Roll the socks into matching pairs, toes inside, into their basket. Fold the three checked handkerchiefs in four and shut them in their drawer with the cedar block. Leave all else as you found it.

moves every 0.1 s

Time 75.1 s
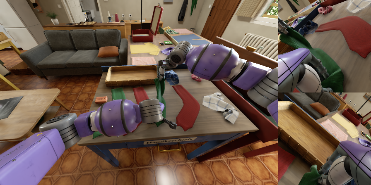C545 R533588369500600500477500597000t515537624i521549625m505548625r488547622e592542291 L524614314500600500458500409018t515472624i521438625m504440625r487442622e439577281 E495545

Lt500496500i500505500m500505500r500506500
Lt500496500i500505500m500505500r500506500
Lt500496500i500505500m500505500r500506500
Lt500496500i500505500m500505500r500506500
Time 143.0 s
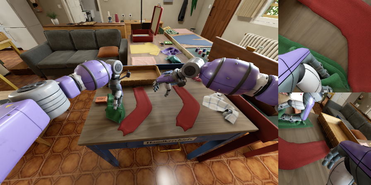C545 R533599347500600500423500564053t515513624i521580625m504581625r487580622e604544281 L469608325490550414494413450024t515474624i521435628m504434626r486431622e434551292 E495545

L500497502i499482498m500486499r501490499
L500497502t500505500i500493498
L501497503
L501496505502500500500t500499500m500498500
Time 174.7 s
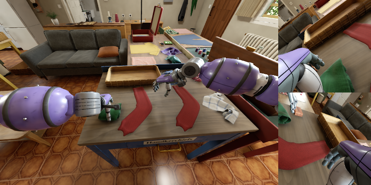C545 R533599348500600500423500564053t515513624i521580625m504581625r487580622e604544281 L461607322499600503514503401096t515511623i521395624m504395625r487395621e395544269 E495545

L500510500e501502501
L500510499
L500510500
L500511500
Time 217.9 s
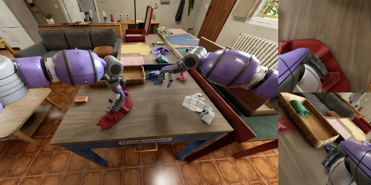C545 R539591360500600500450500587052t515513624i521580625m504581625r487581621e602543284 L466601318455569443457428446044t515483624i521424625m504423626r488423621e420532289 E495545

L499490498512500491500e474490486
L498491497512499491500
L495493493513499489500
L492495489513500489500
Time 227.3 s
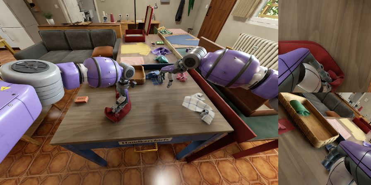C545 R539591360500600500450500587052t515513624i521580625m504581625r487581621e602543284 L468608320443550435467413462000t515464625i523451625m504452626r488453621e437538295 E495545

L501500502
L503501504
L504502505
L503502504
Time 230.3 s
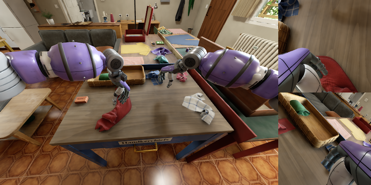C545 R539591360500600500450500587052t515513624i521580625m504581625r487581621e602543284 L474597327462583458446444438040t515481624i521426625m504426625r487426622e418529288 E495545

L492496491513500488500
L492497491513499489500
L492498490512499489500
L492498490512500488500e469503473
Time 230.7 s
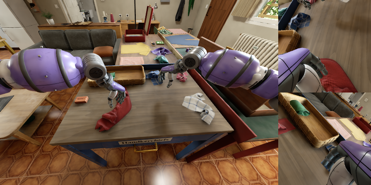C545 R539591360500600500450500587052t515513624i521580625m504581625r487581621e602543284 L470596324480595478438470428040t515481624i521426625m504426625r487426622e402530278 E495545

L491497491512500488500
L492497491512500489500
L496499494507500494500
L499500498502500498500
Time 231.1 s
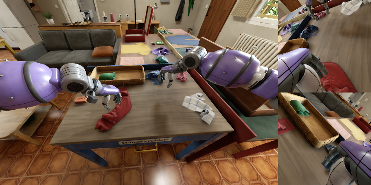C545 R539591360500600500450500587052t515513624i521580625m504581625r487581621e602543284 L468595321494600493435491425040t515481624i521426625m504426625r487426622e392532267 E495545

L500500501
hold
L498501499t500502500i500497500m500498500r500497500
L492505490501500499500
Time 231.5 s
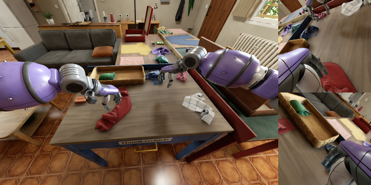C545 R539591360500600500450500587052t515513624i521580625m504581625r487581621e602543284 L468595320494600494435492425040t515481624i521426625m504425625r487425622e392532266 E495545

L485509481502499498500
L481510476503498498500
L481511475503498497500
L482511476503499497500
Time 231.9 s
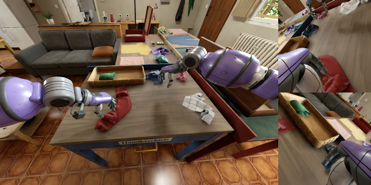C545 R539591360500600500450500587052t515513624i521580625m504581625r487581621e602543284 L461599311498600498436497423044t515482624i521423625m504424625r487423622e384535255 E495545

L482511477502499498500
L487512484502499498500
L494512492
L496513495501500499500
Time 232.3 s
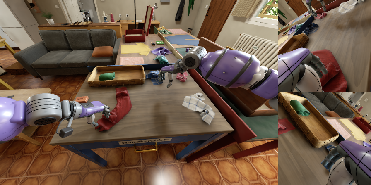C545 R539591360500600500450500587052t515513624i521580625m504581625r487581621e602543284 L455604305501600501437502422044t515483624i521423625m504424625r487423622e380538244 E495545

L496513496
L496512496501500499500
L497511496
L498509497
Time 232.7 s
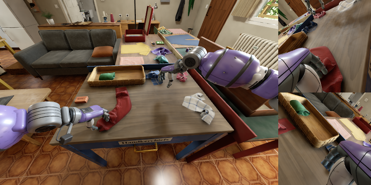C545 R539591360500600500450500587052t515513624i521580625m504581625r487581621e602543284 L454609303502600502437503422044t515483624i521423625m504424625r487423622e379539242 E495545

L500507500
L501505501
L501505501
L501505501
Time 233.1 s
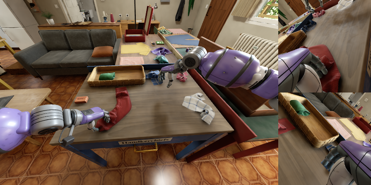C545 R539591360500600500450500587052t515513624i521580625m504581625r487581621e602543284 L454612303502600502437503422044t515483624i521423625m504424625r487423622e379541242 E495545

L501505501
L500505501
L500505501
hold
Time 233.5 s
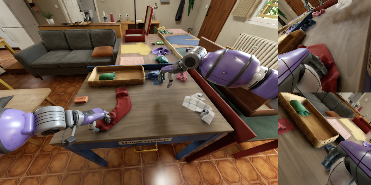C545 R539591360500600500450500587052t515513624i521580625m504581625r487581621e602543284 L454614303502600502437503422044t515483624i521423625m504424625r487423622e380542243 E495545

hold
L500501500
Lm500499500
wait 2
Lt500495500i500504500m500505500r500505500
hold
Li500504500r500505500
Lt500496500i500504500m500505500r500505500
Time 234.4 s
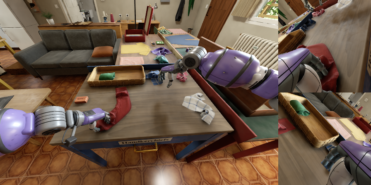C545 R539591360500600500450500587052t515513624i521580625m504581625r487581621e602543284 L454614303502600502437503422037t515479624i521427625m504428625r487428622e380542243 E495545

Lm500505500r500505500
Lt500497500i500504500m500505500r500505500
Lt500496500i500504500m500505500r500505500
Lm500505500r500505500
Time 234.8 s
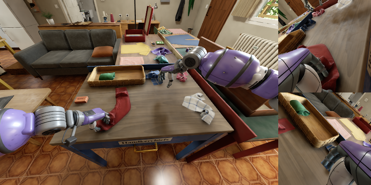C545 R539591360500600500450500587052t515513624i521580625m504581625r487581621e602543284 L454614303502600503437503422029t515476624i521431625m504433625r487434622e380542243 E495545

L500501500t500496500i500504500m500505500r500505500
Lt500496500i500504500m500505500r500505500
Lt500496500m500505500r500505500
Lt500496500i500504500m500505500r500505500
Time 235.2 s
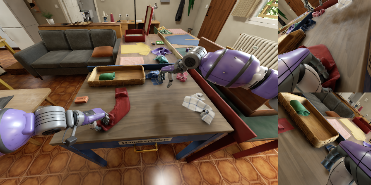C545 R539591360500600500450500587052t515513624i521580625m504581625r487581621e602543284 L454614303502600503437503422020t515472624i521436625m504438625r487440622e380542243 E495545

Lt500496500i500504500m500505500r500505500
L500501500500500500500t500496500m500505500r500505500
Lt500496500i500504500m500505500r500505500
Lt500496500i500504500m500505500r500505500
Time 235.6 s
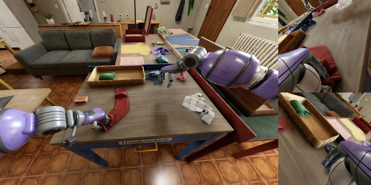C545 R539591360500600500450500587052t515513624i521580625m504581625r487581621e602543284 L454614303502600503437504422011t515468624i521440625m504444625r487446622e380542243 E495545

Lt500496500m500505500r500506500
Lt500495500i500504500m500505500r500506500
Lt500495500i500504500m500505500
Lt500495500i500504500m500506500
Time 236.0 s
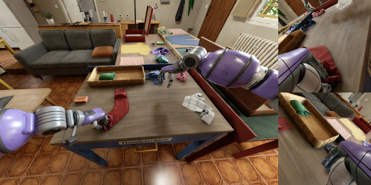C545 R539591360500600500450500587052t515513624i521580625m504581625r487581621e602543284 L454614303502600503437504423003t515464625i521444625m504448626r487452622e380542243 E495545

Lt500494500i500505500
Lt500495499i500506500m500501499
Lt500497499i500506499
Lt500493498m501503498
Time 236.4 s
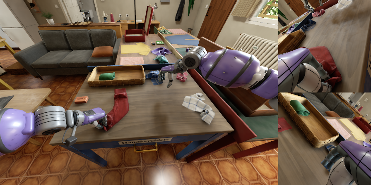C545 R539591360500600500450500587052t515513624i521580625m504581625r487581621e602543284 L454614303502600503437504423001t515465626i521447626m504449626r487453622e380542243 E495545

Lt501486496i499505497m501506498
Lt501480494i499508497m501508498
Lt502476491i499511495m501508496
hold
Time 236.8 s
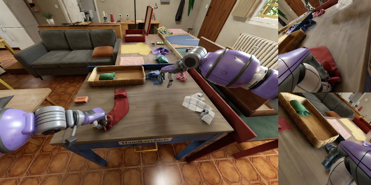C545 R539591360500600500450500587052t515513624i521580625m504581625r487581621e602543284 L454614304502600503437504423000t515464626i522447626m504450627r487453622e380542243 E495545

Lm500508496
hold
hold
Lt502477492
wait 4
L500502501
hold
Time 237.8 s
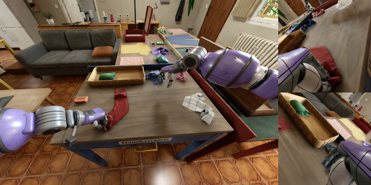C545 R539591360500600500450500587052t515513624i521580625m504581625r487581621e602543284 L455614304502600503437504423000t516463626i522447626m503450626r487453622e380542243 E495545

hold
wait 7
L501498502496500503500e502493510
L501493503493500506500
L502490503491500507500
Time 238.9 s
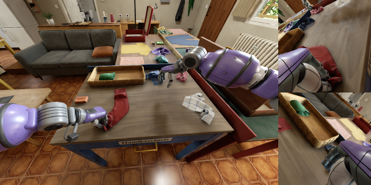C545 R539591360500600500450500587052t515513624i521580625m504581625r487581621e602543284 L455613304498600498437497422000t516463626i522447626m503449627r487453622e381540247 E495545

L502490503490500508500
L504490505489500509500
L505490506488500510500
L506490507487500511500
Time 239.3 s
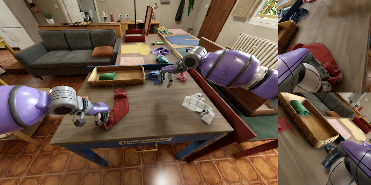C545 R539591360500600500450500587052t515513624i521580625m504581625r487581621e602543284 L455609305487598484438480424000t516463626i522447626m503450627r487453622e386536258 E495545

L506490508486500511500
L506490508486500511500
L506491507487500511500
L507494508488500511500
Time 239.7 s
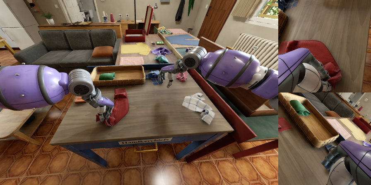C545 R539591360500600500450500587052t515513624i521580625m504581625r487581621e602543284 L457604307470588463445452432000t516462626i522447626m503450627r487453622e396532271 E495545

L508496510488500510500
L509498510488500510500
L509498510488500510500
L508498510488501510500
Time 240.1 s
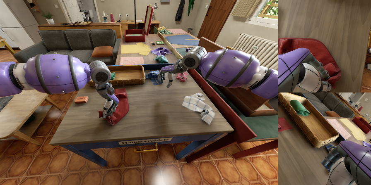C545 R539591360500600500450500587052t515513624i521580625m504581625r487581621e602543284 L461602311458574448453433442000t516463626i522447626m503450627r487453622e409531283 E495545

L508499510489500509500e535498521
L508501510492500507500
L508502510494500506500
L507504509495500505500
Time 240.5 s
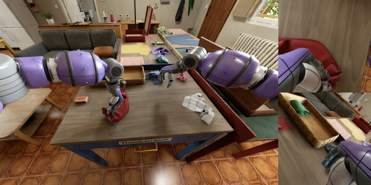C545 R539591360500600500450500587052t515513624i521580625m504581625r487581621e601543284 L464602315450561438462421453000t516463626i522448626m503450627r487453622e422532290 E495545

L508504509496500504500
L508504510496501504500
L507504510496501503500
L507506509497500502500
